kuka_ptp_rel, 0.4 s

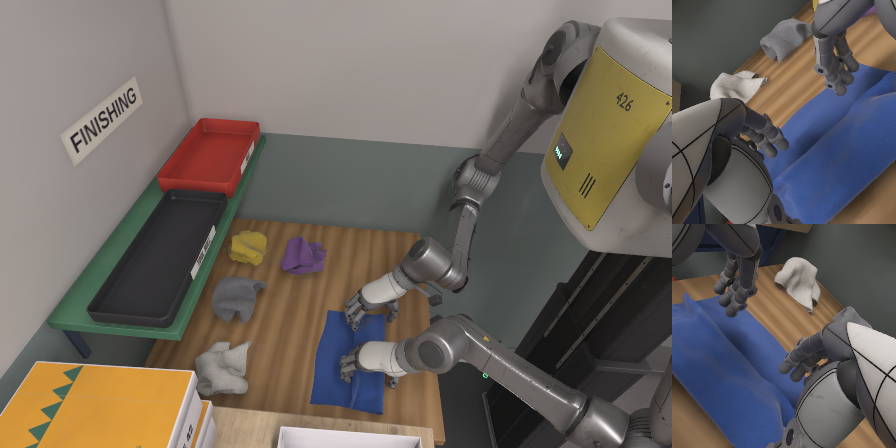R joints 10 19 -71 100 -19 -67 67, 412 7 64, 1 0 -100, 97 25 1, 78, tips 11 4 134, 25 98 135, 7 98 135, -11 99 132. L joints -11 19 -40 109 -12 -55 33, 414 145 64, 1 0 -100, -97 22 -1, 79, tips 11 -3 134, 25 -98 136, 6 -99 136, -11 -99 131. Torso joints 937. Base. Camera 495 572 885, 3 -75 -66, -100 -8 4

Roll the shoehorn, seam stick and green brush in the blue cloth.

R: PTP_REL {A1 -0.12, A2 -0.89, A3 -0.49, A4 -3.19, A5 -0.76, A6 2.60, A7 0.46}
R: GRIP(78.2)
L: PTP_REL {A1 0.07, A2 -0.68, A3 -0.47, A4 -2.85, A5 -0.60, A6 2.48, A7 -0.12}
L: GRIP(78.2)
